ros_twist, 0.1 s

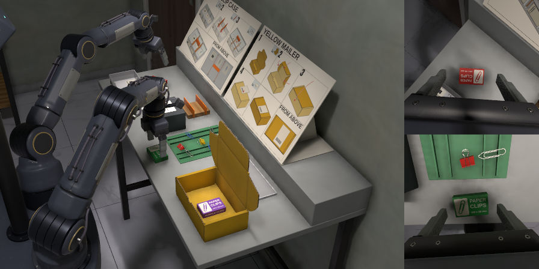R 443 142 47, 0 0 -100, 6 -100 0, 96. L 604 611 114, 33 23 -91, 57 -82 0, 97. Base. Camera 35 -1172 1073, 33 74 -58, 92 -40 0

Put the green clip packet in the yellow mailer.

right_twist: {linear: {x: -0.003, y: 0.007, z: -0.093}, angular: {x: 0.00, y: 0.00, z: 0.00}}
right_gripper: {position: 0.096}
left_twist: {linear: {x: 0.000, y: 0.000, z: 0.000}, angular: {x: 0.00, y: 0.00, z: 0.00}}
left_gripper: {position: 0.097}
cmd_vel: {linear: {x: 0.000, y: 0.000}, angular: {z: 0.00}}
